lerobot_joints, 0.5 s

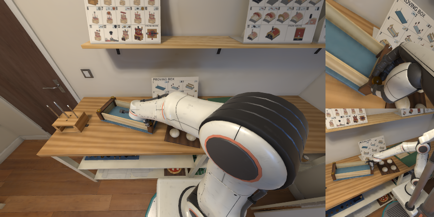R joints -40 4 124 -61 47 77, 511 251 1006, 0 0 -100, 97 -26 0, 19, tips 22 46 177, 34 86 178, 9 86 178, -14 57 86, -30 57 77. Torso joints 544. Base. Head 0 44. Camera 23 157 1615, 72 0 -69, 0 -100 0
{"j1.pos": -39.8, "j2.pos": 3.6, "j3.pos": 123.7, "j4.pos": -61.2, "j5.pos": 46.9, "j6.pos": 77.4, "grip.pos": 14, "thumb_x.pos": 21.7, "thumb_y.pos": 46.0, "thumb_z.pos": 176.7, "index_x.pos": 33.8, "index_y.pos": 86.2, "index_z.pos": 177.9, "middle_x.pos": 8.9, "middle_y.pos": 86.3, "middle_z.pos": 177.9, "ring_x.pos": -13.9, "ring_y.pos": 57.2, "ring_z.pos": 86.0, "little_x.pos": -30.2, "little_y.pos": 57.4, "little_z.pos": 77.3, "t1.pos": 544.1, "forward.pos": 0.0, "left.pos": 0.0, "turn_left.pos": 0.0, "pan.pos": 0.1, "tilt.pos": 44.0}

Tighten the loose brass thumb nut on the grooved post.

{"j1.pos": -43.7, "j2.pos": 22.0, "j3.pos": 99.4, "j4.pos": -62.1, "j5.pos": 94.9, "j6.pos": 100.6, "grip.pos": 2, "thumb_x.pos": 24.7, "thumb_y.pos": 80.0, "thumb_z.pos": 163.7, "index_x.pos": 30.8, "index_y.pos": 70.2, "index_z.pos": 171.9, "middle_x.pos": 7.9, "middle_y.pos": 70.3, "middle_z.pos": 170.9, "ring_x.pos": -14.8, "ring_y.pos": 60.1, "ring_z.pos": 80.2, "little_x.pos": -30.5, "little_y.pos": 59.2, "little_z.pos": 72.2, "t1.pos": 544.3, "forward.pos": 0.0, "left.pos": 0.0, "turn_left.pos": 0.0, "pan.pos": 0.1, "tilt.pos": 44.0}
